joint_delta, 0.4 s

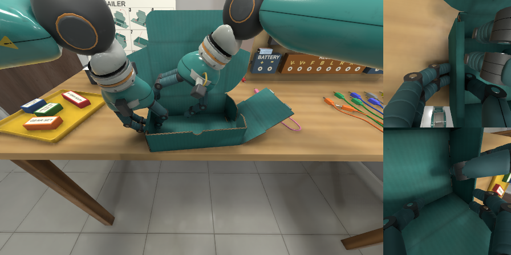R joints 60 29 -53 85 69 -61 -35, 505 47 60, 15 56 -82, -5 83 56, 76, tips 0 -46 145, 12 50 147, -12 45 147. L joints 54 42 -57 107 -135 83 -18, 465 110 27, 31 -7 -95, 3 -100 9, 4, tips 0 21 145, 12 -1 145, -12 0 145. Torso joints 483. Base. Head 0 42. Camera 192 0 265, 74 0 -67, 0 -100 0

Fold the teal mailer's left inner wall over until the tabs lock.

R504499501503499495507498t500500500i500496500m500501500 L499500499501497500501496t500489496i500508496m500509495 B500500500
